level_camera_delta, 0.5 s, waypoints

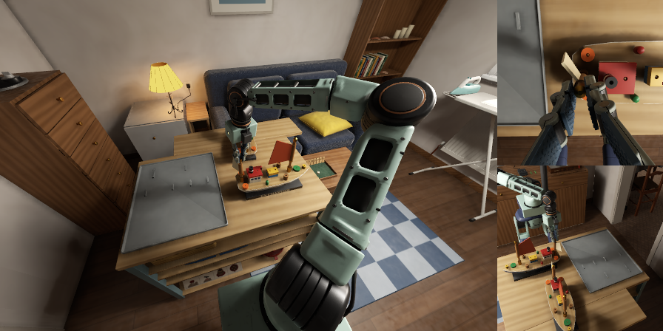R -37 478 528, -6 99 13, 87 -1 50, 15. Base. Head -16 45. Camera 1533, 0 71 71, 100 0 0

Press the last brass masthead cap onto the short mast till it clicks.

R501493500499500500486 B500500500
